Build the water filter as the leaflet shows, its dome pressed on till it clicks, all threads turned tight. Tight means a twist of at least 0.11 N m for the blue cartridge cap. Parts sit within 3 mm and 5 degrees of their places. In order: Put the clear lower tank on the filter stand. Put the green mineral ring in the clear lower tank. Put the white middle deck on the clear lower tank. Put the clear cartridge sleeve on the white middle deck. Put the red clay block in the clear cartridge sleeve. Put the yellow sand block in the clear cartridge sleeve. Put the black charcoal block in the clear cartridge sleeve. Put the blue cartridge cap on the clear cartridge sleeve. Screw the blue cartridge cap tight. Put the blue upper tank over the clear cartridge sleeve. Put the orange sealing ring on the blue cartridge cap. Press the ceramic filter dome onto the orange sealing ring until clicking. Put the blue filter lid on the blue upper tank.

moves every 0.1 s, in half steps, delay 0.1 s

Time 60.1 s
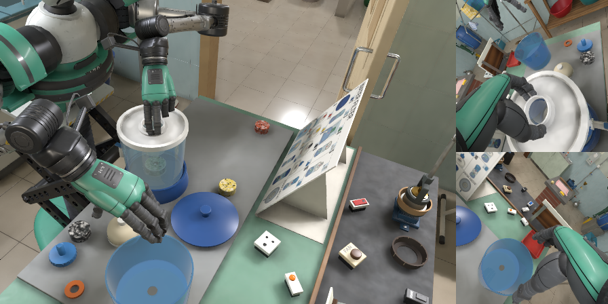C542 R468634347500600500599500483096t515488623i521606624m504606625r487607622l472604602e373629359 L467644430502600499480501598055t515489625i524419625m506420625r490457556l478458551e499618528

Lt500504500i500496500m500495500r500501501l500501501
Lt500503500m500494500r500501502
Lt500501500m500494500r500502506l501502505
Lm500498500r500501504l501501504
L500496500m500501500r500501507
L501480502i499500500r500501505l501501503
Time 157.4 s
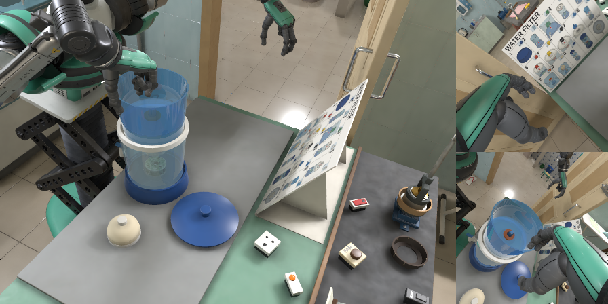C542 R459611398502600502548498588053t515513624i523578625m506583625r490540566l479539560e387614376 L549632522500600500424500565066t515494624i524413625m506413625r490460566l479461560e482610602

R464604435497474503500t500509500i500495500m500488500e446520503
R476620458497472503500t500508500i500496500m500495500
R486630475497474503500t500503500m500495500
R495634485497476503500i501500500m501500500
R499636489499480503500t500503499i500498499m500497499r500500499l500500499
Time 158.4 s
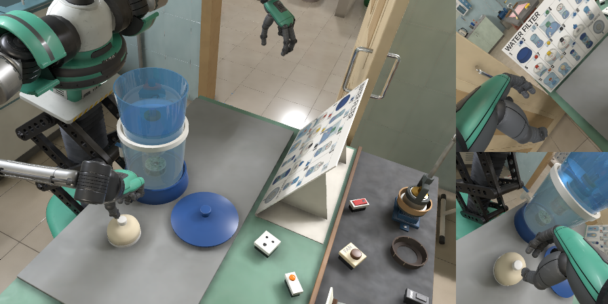C542 R452673383497600501516499599025t515528624i524567625m506568625r490540565l479539558e373624377 L549632522500600500424500565066t515494624i524413625m506413625r490460566l479461560e482610602

Rm500501500
hold
hold
hold
R501516502
R499532503t500502500i500498500m500498500
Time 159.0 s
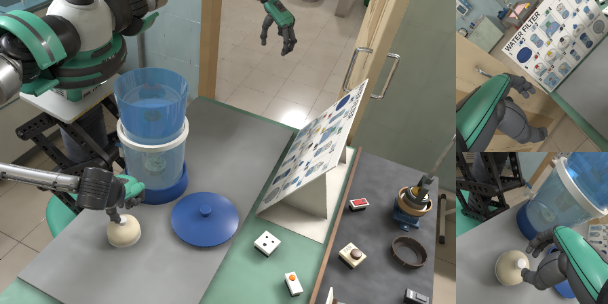C542 R452676383498600501516500599028t515526624i524568625m506568625r491540566l478539560e373625377 L549632522500600500424500565066t515494624i524413625m506413625r490460566l479461560e482610602

R498536501t500503500i500499500m500499500
R499530498t500501500i500499500
R500518500t500504500i500498500m500499500
Rt501510498i499495499m500495499r500500498l501500498
Rt500502500i500499500m500499500r499500500l501500500
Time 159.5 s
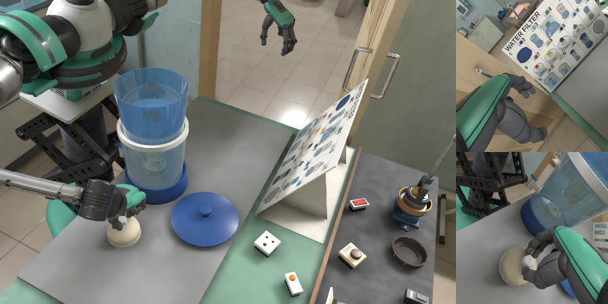C542 R451684384498600501516499599022t515529624i524566625m506567625r491540566l478539560e373626377 L549632522500600500424500565066t515494624i524413625m506413625r490460566l479461560e482610602

Rt500497501i500499501m500499501
Ri500501501m500497501l500500501
Ri500501500m500496500r500500501
Rt500499500m500495500
Rt500507498i500495499m500498499r500500499
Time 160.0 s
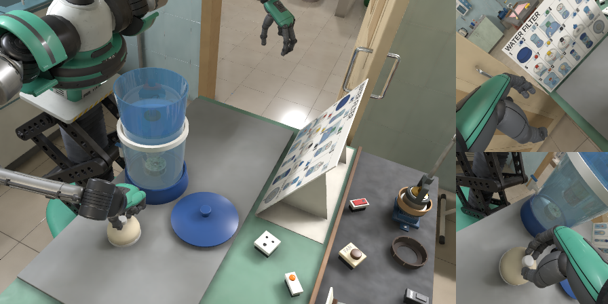C542 R451683384498600501516499599021t515528625i523566626m506563625r490540566l479539560e373626377 L549632522500600500424500565066t515494624i524413625m506413625r490460566l479461560e482610602

Rt501514496i499491498m500495497r500500497l500500498
Rt501516496i499491498m500495497l501500497
Rr500500497
Ri499493498r500500497l501501497
Rr500500497
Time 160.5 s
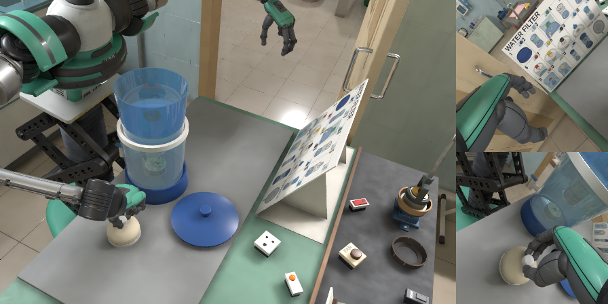C542 R451683384498600501516499599014t515532624i523563625m506561624r490540563l479539557e373626377 L549632522500600500424500565066t515494624i524413625m506413625r490460566l479461560e482610602

Rt502513496i499492498r500500497l500500498
Rr500501497l500500498
Rm499495498l500500498
R500494500t502514495i499491497r500501498l500501498
R500468500r500501498l500501498
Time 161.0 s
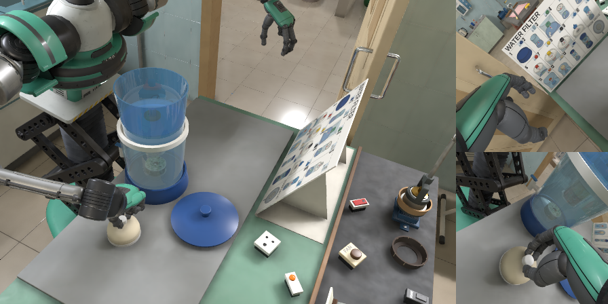C542 R451683384498600501516499599014t515532624i524563625m506561624r490541558l479540553e373626377 L549632522500600500424500565066t515494624i524413625m506413625r490460566l479461560e482610602

R498434501t502515495i498490497m500494498
R496398502500502500500
R493378503r500501499l500501499e491472500
R487370506500506500500
R483370510500510500500
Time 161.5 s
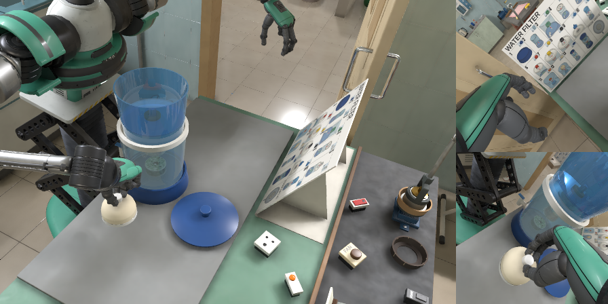C542 R451660384498600501518500598014t515533624i523563625m506560624r490542556l478541551e372622377 L549632522500600500424500565066t515494624i524413625m506413625r490460566l479461560e482610602

R476372515501514502500
R472374520501518502500
R470378529501520502500
R467380539501520502500
R469384552500520500500
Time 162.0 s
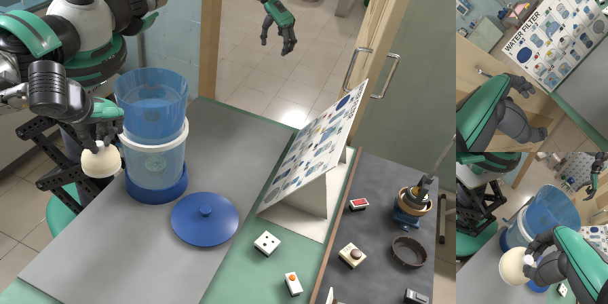C542 R444626390497600500533501595014t515533624i523563625m506560624r490542556l478542551e369617377 L549632522500600500424500565066t515494624i524413625m506413625r490460566l479461560e482610602

R475392565500520500500
R490402579501518502500
R506412590501518502500e555476490
R533432595501518502500e570470494
R559454594503514501500i499489496m500495498r499501500
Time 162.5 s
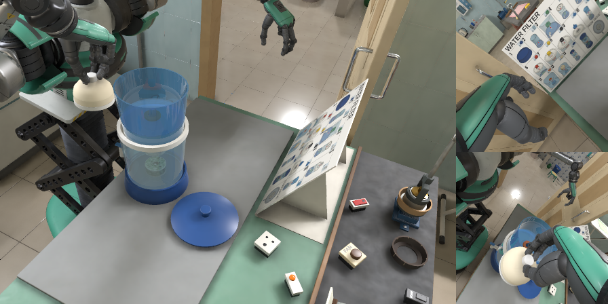C542 R441599409497600499549502587014t515533624i523563625m506560624r490542556l478542551e377612376 L549632522500600500424500565066t515494624i524413625m506413625r490460566l479461560e482610602

R583484585503508501500
R598508569
R588530548
R565546527
R533564509e491520495
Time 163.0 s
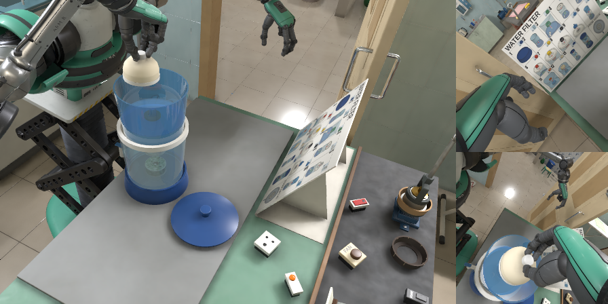C542 R463600428496600499553503584013t515533624i524562625m506560624r490543556l478542551e400607378 L549632522500600500424500565066t515494624i524413625m506413625r490460566l479461560e482610602

R509578500
R498576496
R499564498
R500538500
R500512500
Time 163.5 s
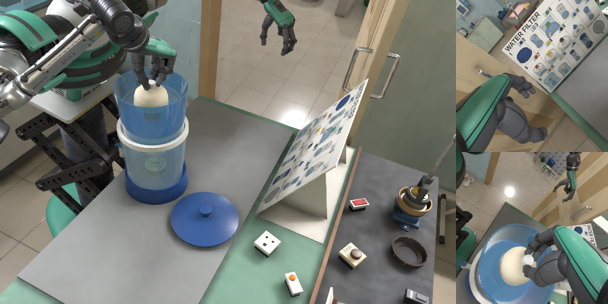C542 R466618429496600500554502584013t515533624i524562625m506560624r490543556l478542551e395614376 L549632522500600500424500565066t515494624i524413625m506413625r490460566l479461560e482610602

R500500500
Rt503515496i498489497m500496499
hold
R499502498502500499500
R499508498503500497500
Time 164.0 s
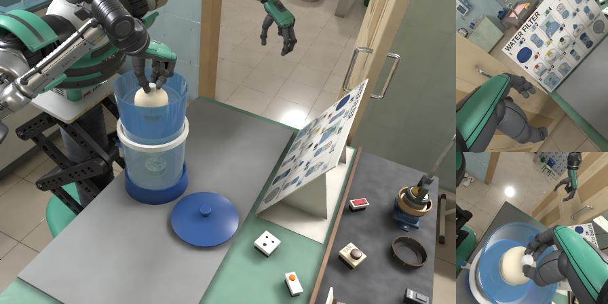C542 R466619429496600500553502584014t515533624i524562626m506560625r490543556l478542551e394615376 L549632522500600500424500565066t515494624i524413625m506413625r490460566l479461560e482610602

R500510500
R499510498502502499500
R500510500
R500510500t503515495i497488496
R500510500
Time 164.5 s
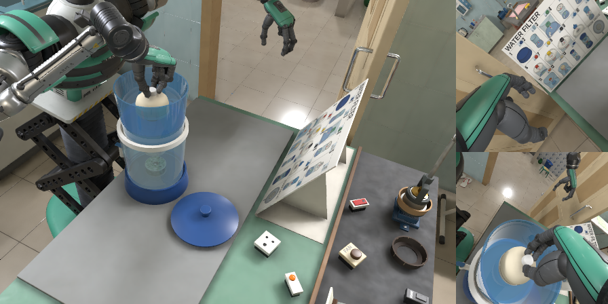C542 R466622429498600502554500584014t515533624i524562626m506560625r490543556l478542551e392616376 L549632522500600500424500565066t515494624i524413625m506413625r490460566l479461560e482610602

R498510501
R498510501
R500508500
R500504500
hold
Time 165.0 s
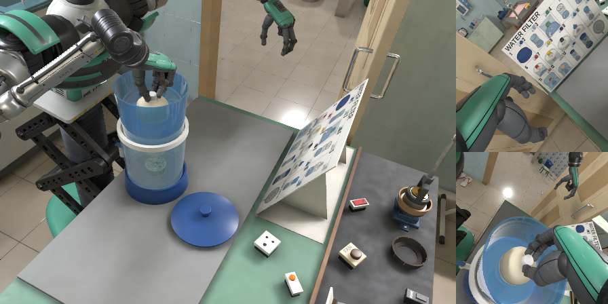C542 R466625429498600502554500584014t516533624i523563626m506560625r490543556l478542551e390617376 L549632522500600500424500565066t515494624i524413625m506413625r490460566l479461560e482610602

hold
R500504500
R500508500
R500514500
R500518500
R500522500t501516495m500498500
R502526499i499491497m500495498
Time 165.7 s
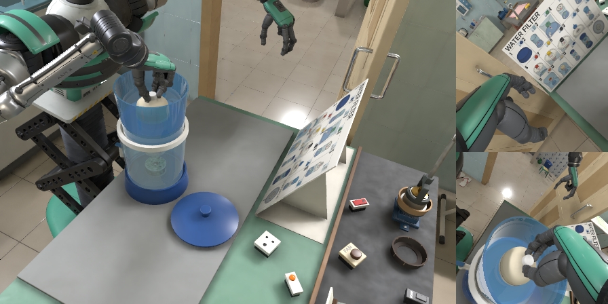C542 R466625429499600502554499584013t516532624i523562625m506559624r490543556l478542551e390617376 L549632522500600499424500565066t515494624i524413625m506413625r490460566l479461560e482610602

R502530499
R502500499500500500500
R502500499501498502500
R502502499
hold
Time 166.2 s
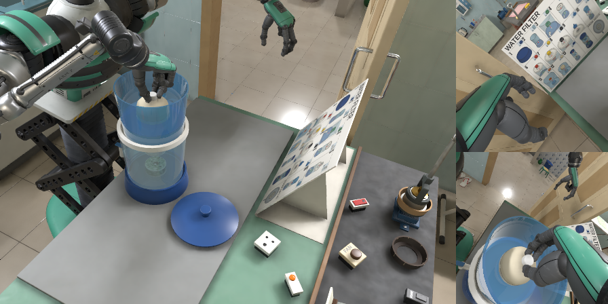C542 R466625429498600503554499584013t515533624i524562625m506559624r490543556l478542551e390617376 L549632522500600500424500565066t515494624i524413625m506413625r490460566l479461560e482610602

hold
hold
R502498499
R500494500
R500494500
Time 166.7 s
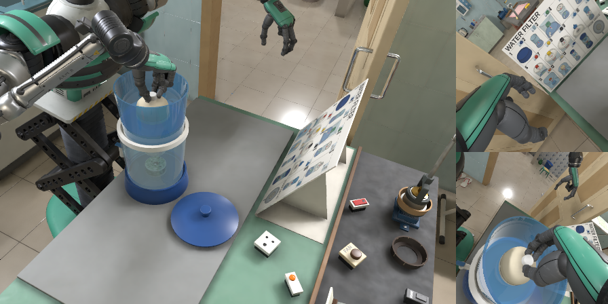C542 R466625429498600502554499584013t515533624i524563625m506559624r490543556l478542551e390617376 L549632522500600500424500565066t515494624i524413625m506413625r490460566l479461560e482610602

R500496500500500500500
R500496500
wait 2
R499498503
R499502503
hold
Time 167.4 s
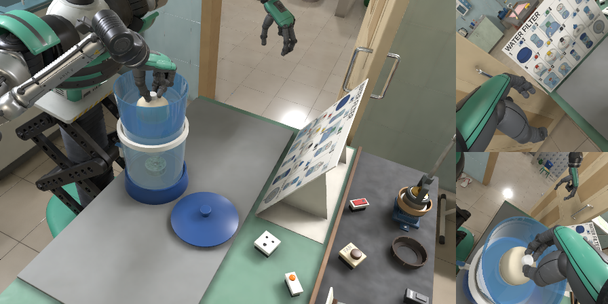C542 R466625429498600502554499584013t515533624i524563625m506560624r490543556l478542551e391617376 L549632522500600500424500565066t515494624i524413625m506413625r490460566l479461560e482610602

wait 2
Rt502512497i499493498m500496498
Rt501504499i500498499m500498499
Rt500499500i500501500m500501500
Rt500499500i500501500m500501500 L500500500
Rt500499500i500502500m500502500
Rt500498500i500502500m500503500
Rt500496500i500504500m500504500
Ri500502500
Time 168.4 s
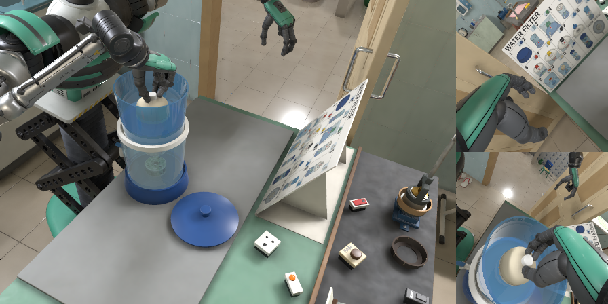C542 R466625429498600502554499584019t515530624i524565625m506562625r490543556l478542551e391617376 L549632522500600500424500565066t515494624i524413625m506413625r490460566l479461560e482610602

Rm500503500r500499502l500499501
Rr500500504l501498505
R498494501m500502501r500499504l501499504
R498468501r500498506l501498504
R502440499t500497500i500502500m500503501r500498505l501498503
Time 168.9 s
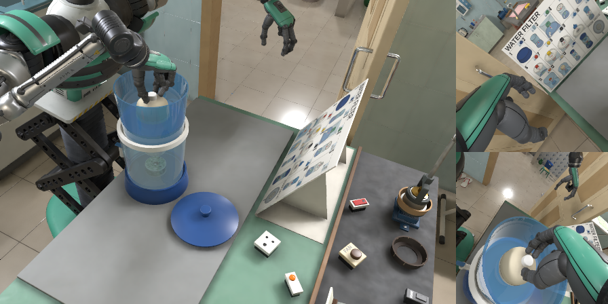C542 R466625429498600502554499584025t515527624i524567625m506566625r490542560l478540555e391617376 L549632522500600500424500565066t515494624i524413625m506413625r490460566l479461560e482610602

R511434491t500495500i500505500m500505500r500499504l501499503
R525444482
R556462459498502501500r500500502l500500501
R585482436l500500501e558482515
R598516426498504501500l500500501
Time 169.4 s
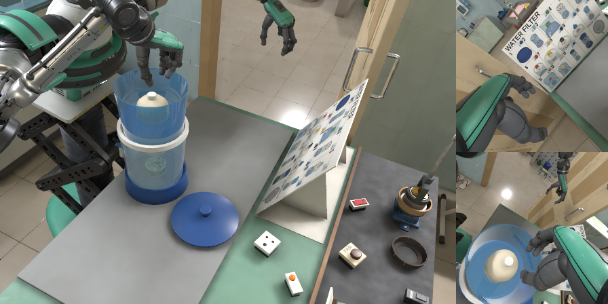C542 R472611424498600502554499584035t515522624i524572626m506572625r490540565l479539558e402613377 L549632522500600500424500565066t515494624i524413625m506413625r490460566l479461560e482610602

R594550428498506501500
R578586435497506499500
R560608444497506499500
R544622451497506499500
R533628461497508499500e484542494
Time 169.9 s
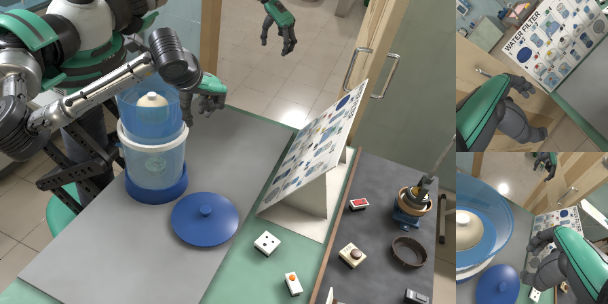C542 R494626406497600502558501582035t515522624i524572626m506572625r490540566l479539559e412617380 L549632522500600500424500565066t515494624i524413625m506413625r490460566l479461560e482610602

R523634468497508499500e480542494
R516636473497506499500e479544497
R510634480499504498500
R507630486499504498500
R503608492
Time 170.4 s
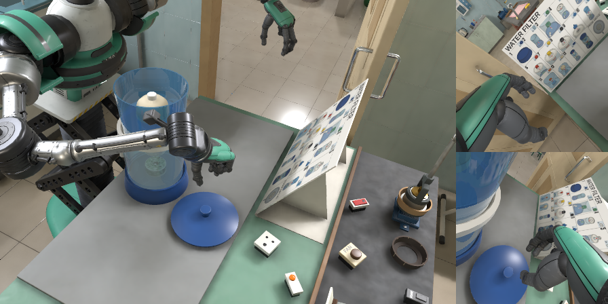C542 R500662398497600501562501578035t515522624i524572626m506572625r490540566l479539559e408629380 L549632522500600500424500565066t515494624i524413625m506413625r490460566l479461560e482610602

R501580497
R500542500
hold
hold
hold
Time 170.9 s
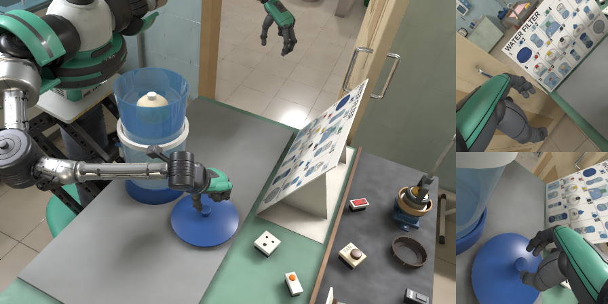C542 R501680397497600501563501578035t515522624i524572626m506572625r490540566l479539559e407635381 L549632522500600500424500565066t515494624i524413625m506413625r490460566l479461560e482610602

hold
hold
R497516499
R497532499t500502500i500498500m500498500
R497536499t500505499i499497499m500497499r500500499
R500528500t500502500i500498500m500499500r501500500
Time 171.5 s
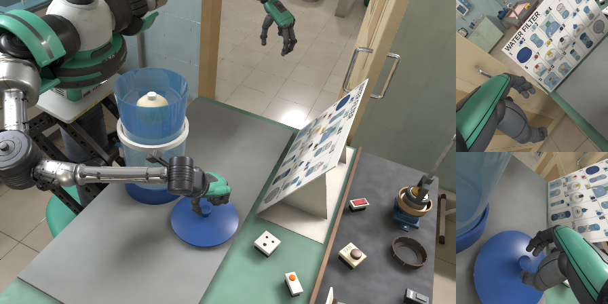C542 R500684397497600500563501578034t515523624i524571625m506571625r490540566l479539559e407637381 L549632522500600500424500565066t515494624i524413625m506413625r490460566l479461560e482610602

R500518500
hold
Rt500499500r499500500
Rt500502500i500497500m500497500r499500500
Rt500504500i500495500m500495500
Ri500494500m500495500
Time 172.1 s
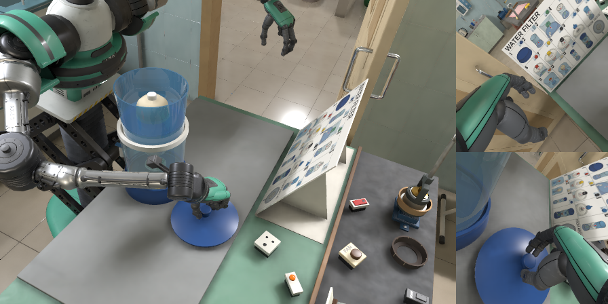C542 R500687397498600500563501578029t515525624i524568626m506569625r490540566l479539559e407638381 L549632522500600500424500565066t515494624i524413625m506413625r490460566l479461560e482610602

Rt500504500i500494500m500495500
Rt500501500i499499500m500499500
Rt501508498i499496499m500497499r500500499
Rt501516495i499493497m500494497r500500497l501501498
Rt502521493i499490496m500491496
Rt502519494r500500497l501500497
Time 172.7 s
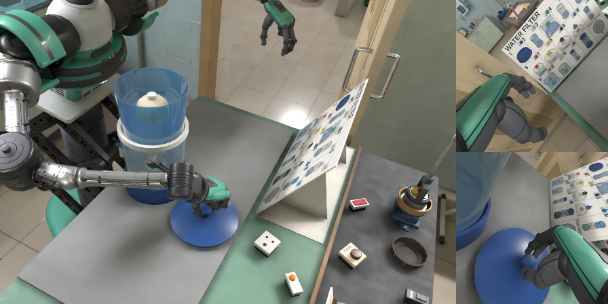C542 R500687397498600500563501578022t515528624i524565625m506565625r490540564l479539558e407638381 L549632522500600500424500565066t515494624i524413625m506413625r490460566l479461560e482610602

Rt502519494i498489497m499491496r500500497l500500498
Rl500500498
Rr500500497l500500498
hold
R500494500m500491497r500501497l501501498
R500468500e497480495
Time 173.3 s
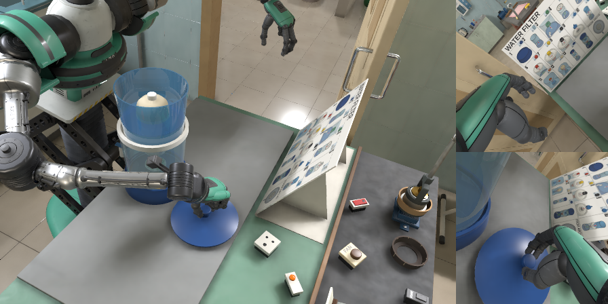C542 R500687397498600501563501578021t515528624i524565625m506564625r490540560l479539554e407638381 L549632522500600500424500565066t515494624i524413625m506413625r490460566l479461560e482610602

R500434500t501519494r500501498l500501498
R501402497500502500500
R500382496
R500372491500502500500r500501499l500501499
R500372487498502501500
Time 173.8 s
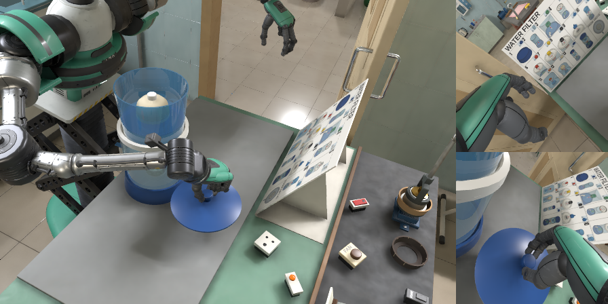C542 R501668396498600500564501577021t515528624i524565625m506565625r490541557l478541552e407631380 L549632522500600500424500565066t515494624i524413625m506413625r490460566l479461560e482610602

R502372481498504501500e523448503
R502372479500506500500r499501499e527444505
R500372480501506502500e529444511
R498374481501506502500e534442515
R493376490500506500500e525444517
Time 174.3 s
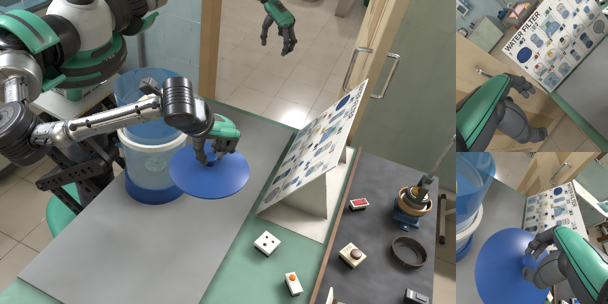C542 R501633391498600500567502574021t515528624i524565625m506565625r490542556l478542551e414617381 L549632522500600500424500565066t515494624i524413625m506413625r490460566l479461560e482610602

R484382503e518446516
R468402526498504501500e501458506
R456422549498506501500e483476497
R442446575500506500500e465492485
R430466592e456502481
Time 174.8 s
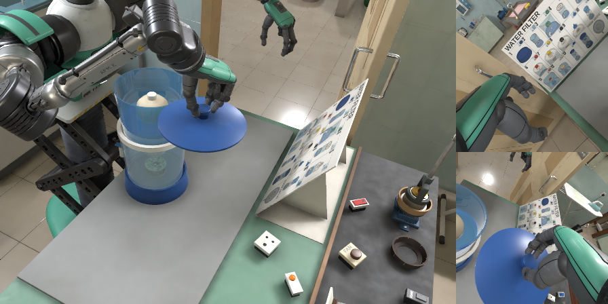C542 R495605395497600499571502571021t515528624i524565625m506565625r489542556l478542551e416605383 L549632522500600500424500565066t515494624i524413625m506413625r490460566l479461560e482610602

R423488600501504502500e449512480
R420502599e445510481
R418514595
R420522585
R441528563
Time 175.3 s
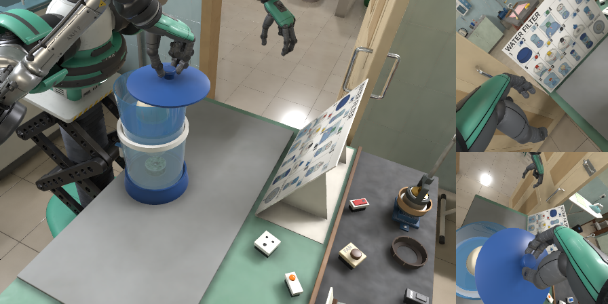C542 R475602420497600498573503568021t515528624i524565625m506565625r489542556l478542551e403607378 L549632522500600499424500565066t515494624i524413625m506413625r490460566l479461560e482609602

R464526536
R483516516
hold
hold
hold
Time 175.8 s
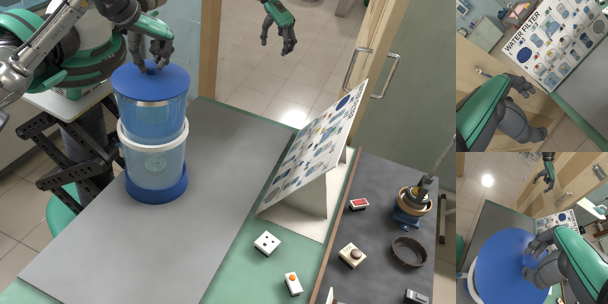C542 R466607430497600499573503568021t515528624i524565625m506565625r489542556l478542551e396609377 L549632522500600500424500565066t515494624i524413625m506413625r490460566l479461560e482609602

R500502500
R499506498502500499500
R498510496
R498510496502500499500
R499510498503500501500
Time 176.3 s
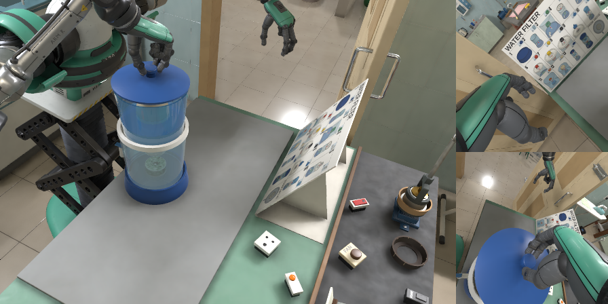C542 R466609429497600500573502568021t515528624i524565625m506565625r489542556l478542551e395610377 L549632522500600500424500565066t515494624i524413625m506413625r490460566l479461560e482609602

R499510498
R500510500
R500510500
R500508500
hold
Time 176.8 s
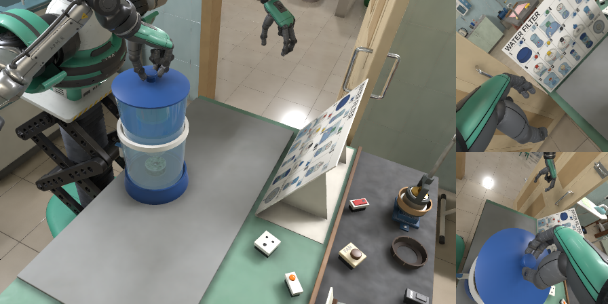C542 R466611429497600501573502568021t515528624i524565625m506565625r489542556l478542551e394611376 L549632522500600500424500565066t515494624i524413625m506413625r490460566l479461560e482609602

R500498500
hold
R500500500
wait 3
Rt502512497i499493498m500494498
Rt500502500i500499500m500499500
Rt500499500i500501500m500501500
Rt500499500i500502500m500502500
Rt500499500i500502500m500502500
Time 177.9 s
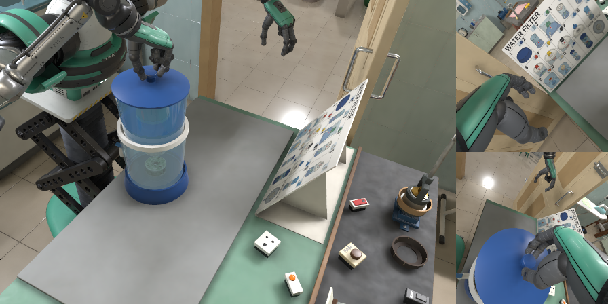C542 R466611429496600501573502568025t515526624i524566626m506566625r489542556l478542551e394611376 L549632522500600500424500565066t515494624i524413625m506413625r490460566l479461560e482609602

Rt500498500i500503500m500503500
Rt500496500i500503500m500503500
R500500500
Rt500499500i500502500m500502500r500500503l501498502
Rr500499504l501497503
R500492500r500498507l500498505
